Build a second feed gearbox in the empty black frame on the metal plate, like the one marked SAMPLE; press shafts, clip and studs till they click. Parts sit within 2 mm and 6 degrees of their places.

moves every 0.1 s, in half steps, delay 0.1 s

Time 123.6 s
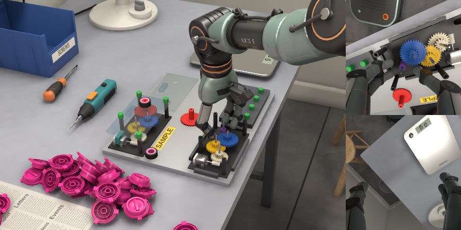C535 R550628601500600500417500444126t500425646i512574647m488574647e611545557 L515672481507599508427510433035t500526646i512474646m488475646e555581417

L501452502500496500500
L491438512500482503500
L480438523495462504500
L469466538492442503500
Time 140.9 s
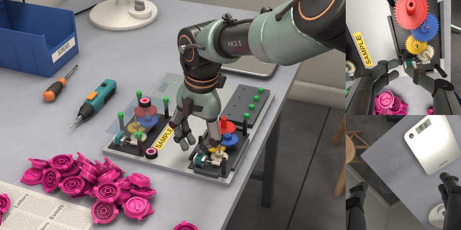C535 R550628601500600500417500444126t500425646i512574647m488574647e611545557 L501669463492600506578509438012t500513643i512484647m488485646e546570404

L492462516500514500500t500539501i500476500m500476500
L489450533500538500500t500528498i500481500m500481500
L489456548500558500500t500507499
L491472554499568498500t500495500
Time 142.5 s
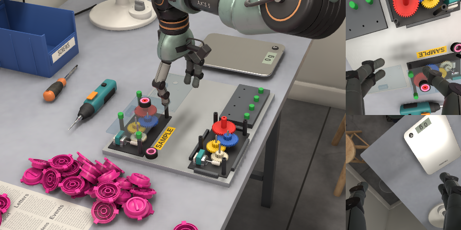C535 R549628601500600500417500444126t500425646i512574647m488574647e612545557 L494659500503600503430504429068t500544645i512458647m488459646e542583438

L493498555500576503500
L495500554498576504500
L494502552500574503500
L495504554500574503500
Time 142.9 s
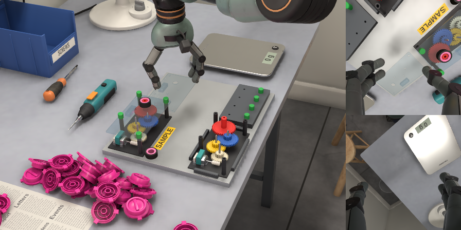C535 R549628601500600500417500444126t500425646i512574647m488574647e612545557 L492659511502600501404502473068t500544645i512458647m488459646e542584452

L494514552501572504500
L495528551501572504500
L497538540500558503500
L501544524501536502500
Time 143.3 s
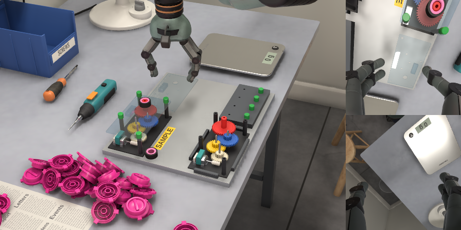C535 R549628601500600500417500444126t500425646i512574647m488574647e611545557 L490663522501600500403501524068t500544645i512458647m488459646e541583464

L502538509501514502500
L502520499
L502502499
L502498499
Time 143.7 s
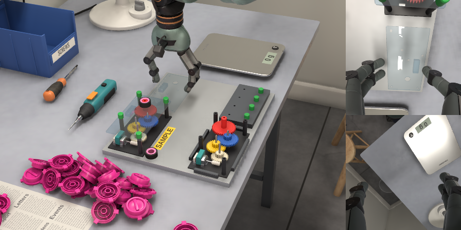C535 R549628601500600500417500444126t500425646i512574647m488574647e611545557 L490671525500600500408500540068t500544645i512458647m488459646e540580471

hold
hold
hold
L503508500
L502516499
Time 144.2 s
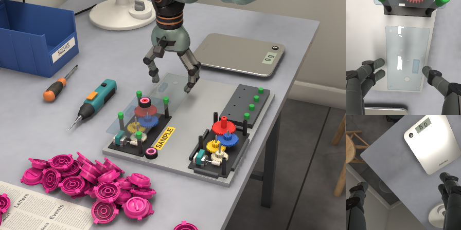C535 R549628601500600500417500444126t500425646i512574647m488574647e611545557 L490671525500600500408500540068t500544645i512458647m488459646e540580471

L502518499
L503514500
hold
hold
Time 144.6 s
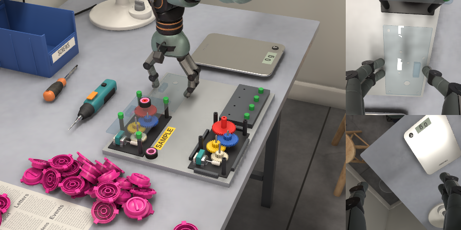C535 R549628601500600500417500444126t500425646i512574647m488574647e612545557 L489675526500600500408500539068t500544645i512458647m488459646e539579474

L503498498
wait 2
Lt500496500i500504500m500504500
Lt500495500i500505500m500505500
Lt500495500m500505500
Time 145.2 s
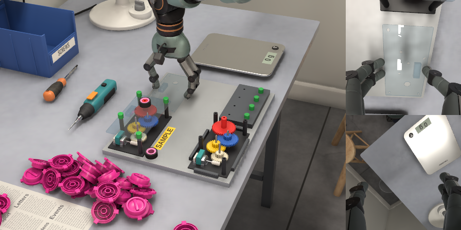C535 R549628601500600500417500444126t500425646i512574647m488574647e612545557 L490675526500600500408500540067t500543645i512458647m488459646e539579474

Lt500495500i500505500m500505500
Lt500500501i500505500m500505500
Li500505500m500505500
Li500505500m500501500
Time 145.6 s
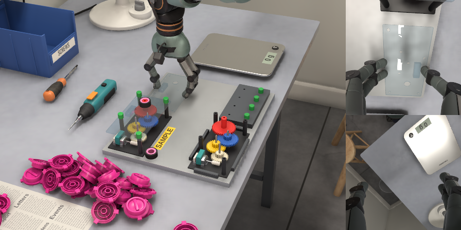C535 R549628601500600500417500444126t500425646i512574647m488574647e612545557 L490675525500600500408500540060t500541646i512464647m488464647e539579475

Lt500500499i500505500
Lt500498499i500502500m500502500
Lt500494499i500504499m500504499
Lt500492499i500505499m500505499
hold
L502496499
L502476499
L502452499
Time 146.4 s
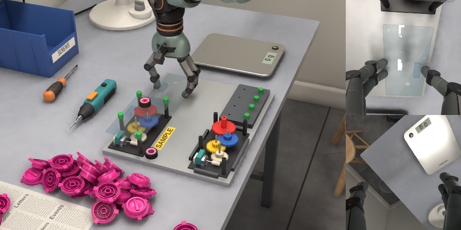C535 R549628601500600500417500444126t500425646i512574647m488574647e611545557 L490675525500600500408500540060t500541645i512464647m488464646e539579474

L503422498
L509404488
L520414460
L535442429
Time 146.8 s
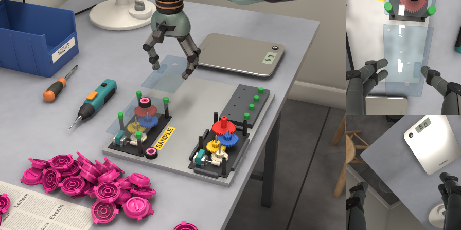C535 R549628601500600500417500444126t500425646i512574647m488574647e611545557 L490659524499600500408499540060t500541645i512464647m488464646e541582466

L545476407
L548498400
L549510399
L549512399
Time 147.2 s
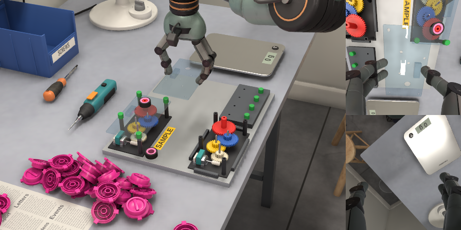C535 R549628601500600500417500444126t500425646i512574647m488574647e611545557 L499655506499600500408499540060t500541645i512464647m488464646e546586445

L549512399
L547512403
L547514403
L545512407
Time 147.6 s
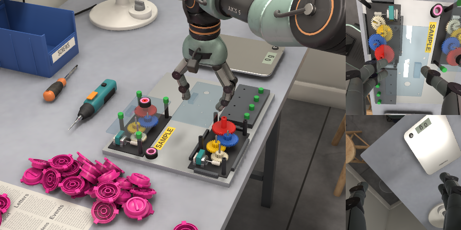C535 R550628601500600500417500444126t500425646i512574647m488574647e612545557 L508658485499600500408499540060t500541645i512464647m488464646e550582422

L539508421
L530506443
L516502468
L508500487
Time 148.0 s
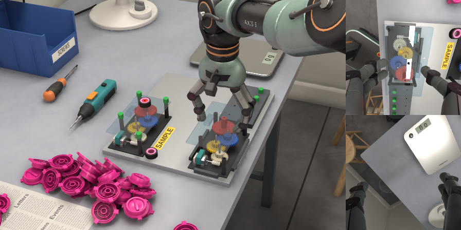C535 R550628601500600500417500444126t500425646i512574647m488574647e612545557 L515660470500600500408500540060t500541645i512464647m488464646e551573406

hold
hold
hold
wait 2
L501500502499500498500
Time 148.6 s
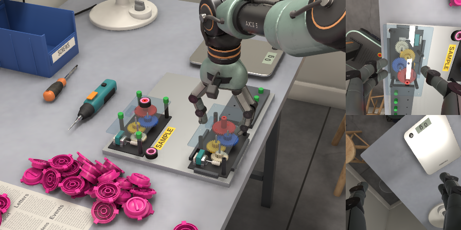C535 R550628601500600500417500444126t500425646i512574647m488574647e612545557 L515660470500600500408500540060t500541645i512464647m488464646e551572405

L501504502
L503508500
L503512498
L503514500
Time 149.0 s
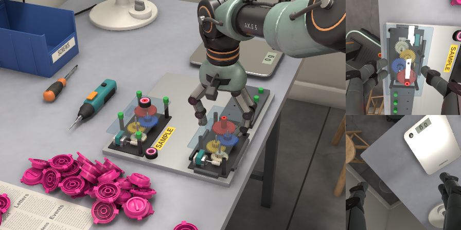C535 R550628601500600500417500444126t500425646i512574647m488574647e612545557 L515662470501600499408501540060t500541645i512464647m488464646e552573406

L503512500
L503510500
hold
L502500499
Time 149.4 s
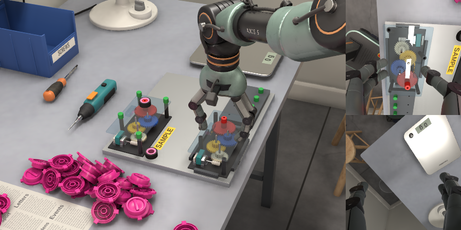C535 R550628601500600500417500444126t500425646i512574647m488574647e611545557 L515664470501600500408501540060t500541645i512464647m488464646e553575407

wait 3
Lt500495500i500503500m500503500
Lt500499500i500498500m500498500
Lt500502500i500495500m500495500
Li500494500m500494500
Lt500503500
Li500498500m500498500
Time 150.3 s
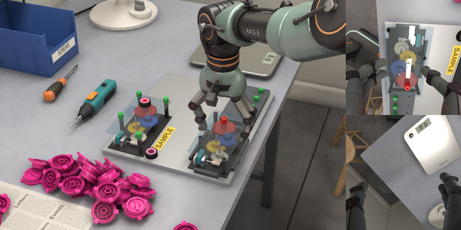C535 R550628601500600500417500444126t500425646i512574647m488574647e611545557 L515664470501600500408501540064t500542645i512460647m488460646e553575407

Lt500502500
L500494500
L493480498500494500500
L478468494500486500500
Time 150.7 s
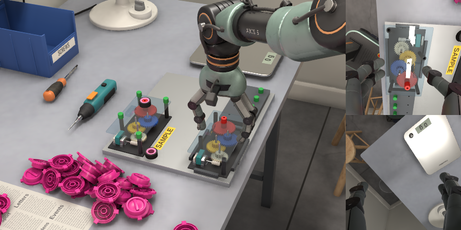C535 R550628601500600500417500444126t500425646i512574647m488574647e611545557 L515664470501600500408501539068t500544645i512458647m488458647e553575407

L445468486500468500500t500499500
L414480482499450498500
L394492479500438497500
L396504480500438497500
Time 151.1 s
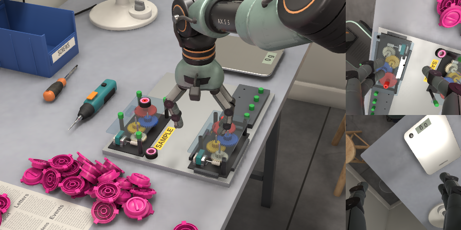C535 R550628601500600500417500444126t500425646i512574647m488574647e612545557 L502659467502600499401502514068t500543645i512458647m488458647e542569406

L397520482500442497500
L413536490502452499500
L443548497500468500500
L474546505
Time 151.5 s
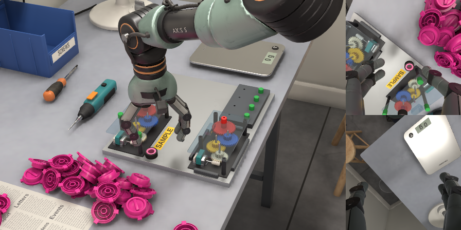C535 R549628601500600500417500444126t500425646i512574647m488574647e612545557 L482665464504600501403504476068t500543645i512458647m488458646e533569414

L495530506500498500500
hold
hold
hold
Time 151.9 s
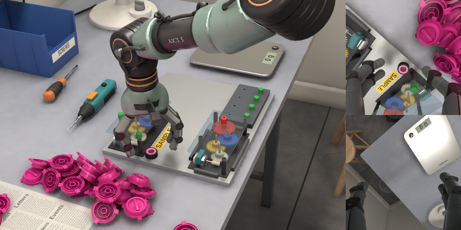C535 R549628601500600500417500444126t500425646i512574647m488574647e612545557 L480670465505600501404505473068t500543645i512458647m488458646e533573422

hold
hold
L503500500t500496500i500504500m500504500
Lt500488500i500512500m500512500
Lt500488500i500512500m500512500
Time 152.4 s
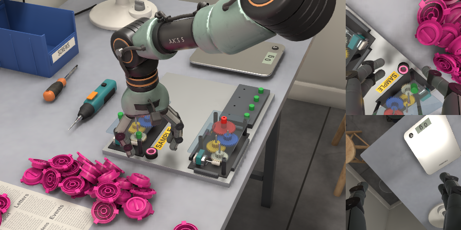C535 R549628601500600500417500444126t500425646i512574647m488574647e612545557 L480670465504600501404504473067t500542645i512459647m488459647e533573422

L502500499t500488500i500512500m500512500
L503504500t500498500i500501500m500501500
L501508502t500495499i500504499m500504499
L500514503t500498500i500502500m500502500
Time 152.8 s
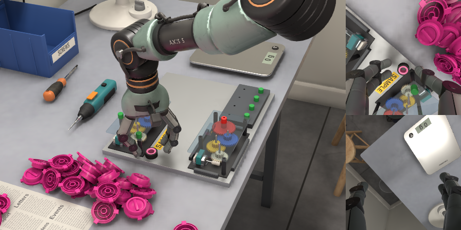C535 R549628601500600500417500444126t500425646i512574647m488574647e612545557 L480671465504600501404504473041t500530645i512471647m488471647e533574422

L498518504t500496500i500504500m500503500
L501512502m500502500
Li500501500
L503498500t500495499i500504499m500504499
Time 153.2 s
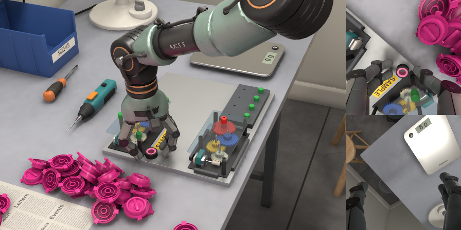C535 R549628601500600500417500444126t500425646i512574647m488574647e612545557 L479675466504600501404505473036t500526645i512474647m488473646e533575426

Lt500499500i500501500m500501500
Lt500498500i500503500m500502500
Lt500497501i500504501m500504501
hold
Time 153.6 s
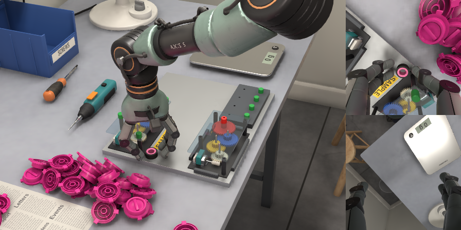C535 R549628601500600500417500444126t500425646i512574647m488574647e612545557 L479675466504600501404504473031t500524645i512476646m488475646e533576426

Lt500496500i500505500m500504500
Lt500496500i500505500m500505500
Lt500498499i500502499m500502499
Lt500495499i500503499m500504499
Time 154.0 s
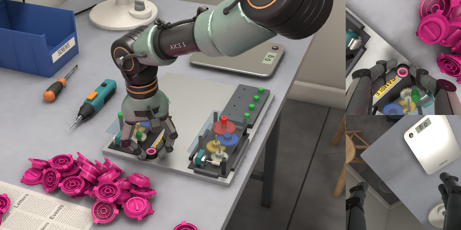C535 R549628601500600500417500444126t500425646i512574647m488574647e612545557 L479675466504600501404504473021t500519646i512482647m488480647e533576426

hold
Lt500496499i500502499
Li500502500m500504499
L503494498m500505499
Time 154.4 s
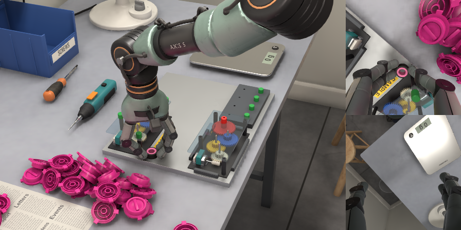C535 R549628601500600500417500444126t500425646i512574647m488574647e612545557 L479675466504600501404504473018t500518645i512484646m488480647e533576426

L505478494
L508458491t500497499
L520434490501504502500
L536422495500508500500
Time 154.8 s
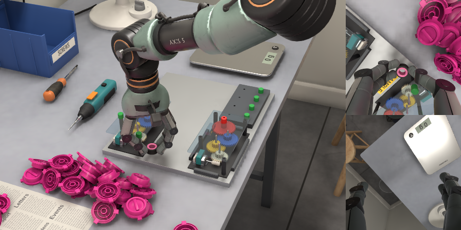C535 R549628601500600500417500444126t500425646i512574647m488574647e612545557 L480669465504600501404504473018t500517645i512485646m488480647e533574422

L563436511500518500500
L583458525500526500500
L597478537499530498500
L594490542499532498500
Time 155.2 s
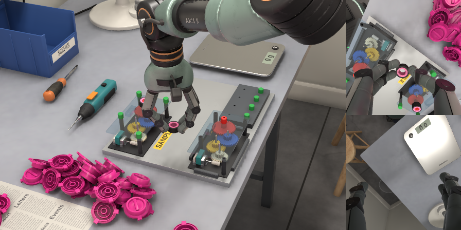C535 R550628601500600500417500444126t500425646i512574647m488574647e612545557 L493658468503600501401503487018t500517645i512485646m488480647e535568410

L592498544500532497500
L587504540502530499500
L571508532500524500500
L551508522500516500500
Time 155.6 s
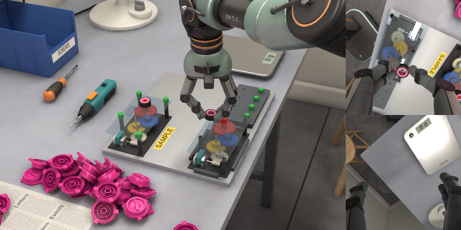C535 R550628601500600500417500444126t500425646i512574647m488574647e612545557 L511658476504600500400504509018t500517645i512485646m488480647e546575411

L527506510499508498500
L511502504
L503500500500502500500
hold
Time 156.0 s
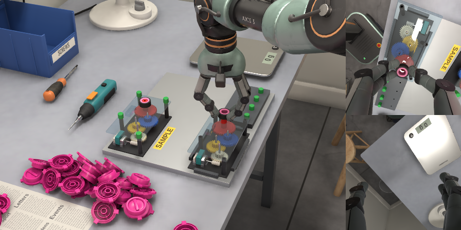C535 R550628601500600500417500444126t500425646i512574647m488574647e611545557 L516660479505600499401505514018t500517645i512485646m488480647e553579414

hold
hold
L503500500
L501502502500500497500
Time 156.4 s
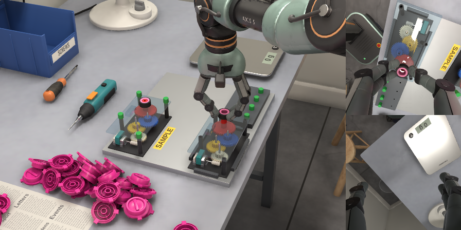C535 R550628601500600500417500444126t500425646i512574647m488574647e611545557 L516660478504600499401504515018t500517645i512485646m488480647e553578413

L500504500
L500504500
L502508499
L503508500
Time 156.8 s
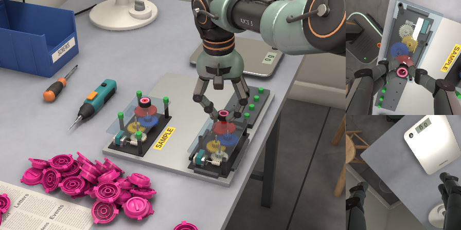C535 R549628601500600500417500444126t500425646i512574647m488574647e611545557 L516661479506600499401506515018t500517645i512485646m488480647e553579414

L504510499
L503510500
hold
L502500499
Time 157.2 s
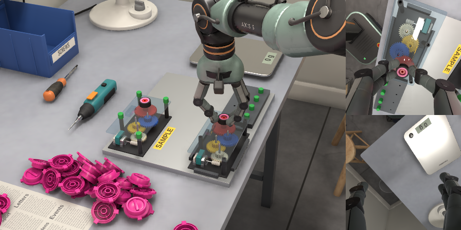C535 R550628601500600500417500444126t500425646i512574647m488574647e611545557 L516664479506600499401506515018t500517645i512485646m488480647e554580415

hold
hold
Lt500498500m500503500
Lt500501500m500501500
Lt500502500i500498500m500499500
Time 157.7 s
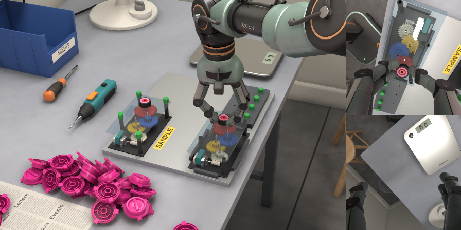C535 R550628601500600500417500444126t500425646i512574647m488574647e611545557 L516664479506600499401506515018t500518645i512485646m488480647e554580416

Lt500503500i500497500m500497500
Lt500503500i500496500m500496500
Lt500503500i500495500
Lm500500499
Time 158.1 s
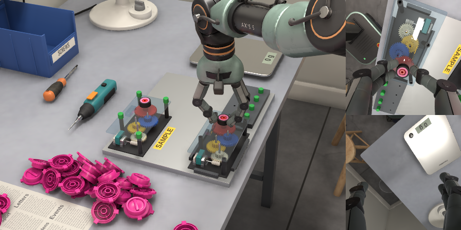C535 R550628601500600500417500444126t500425646i512574647m488574647e611545557 L516664479506600499401506515023t500520645i512483646m488478647e554580415

Lt500502500
L503488500t500501500m500501500
L504468502
L519462516501500502500
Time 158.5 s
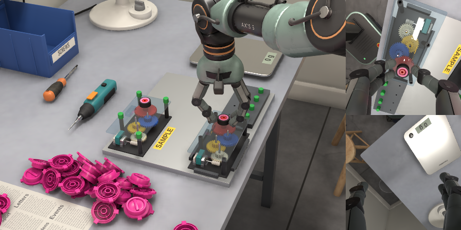C535 R550628601500600500417500444126t500425646i512574647m488574647e611545557 L516663479506600499401506515027t500523645i512479646m488477646e554580415

L544472539501498504500
L562498556500498507500i500499501
L564524562500500507500
L551542549
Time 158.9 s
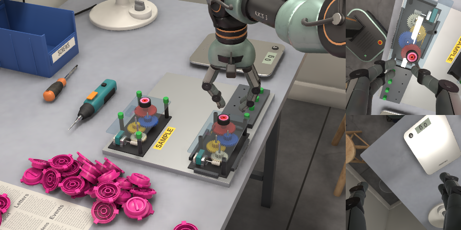C535 R549628601500600500417500444126t500425646i512574647m488574647e611545557 L523658485503600500401503514028t500523645i512479646m488477647e561583419

L530546527500500503500
L512536509
L504518499
L500504497
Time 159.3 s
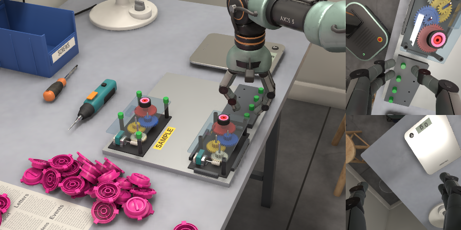C535 R550628601500600500417500444126t500425646i512574647m488574647e611545557 L530667492501600499401501514028t500523645i512478647m488477647e572587428

hold
L503498500
hold
hold
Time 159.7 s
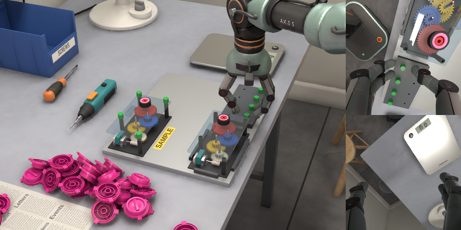C535 R550628601500600500417500444126t500425646i512574647m488574647e611545557 L530668492501600500401501514028t500523645i512478647m488477647e572587428

L502506499t500499500i500502500m500502500
L503516500t500496499i500504499m500504499
L503518500t500497500i500504500m500504500
L503514500i500502499m500502499
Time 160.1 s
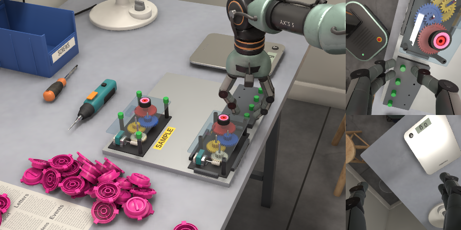C535 R550628601500600500417500444126t500425646i512574647m488574647e611545557 L530670492501600500401501514025t500522645i512479647m488479647e572588429

L502506499t500497499i500503499m500503499
L502502499t500499500i500501500m500501500
Lt500497499i500503500m500503500
hold
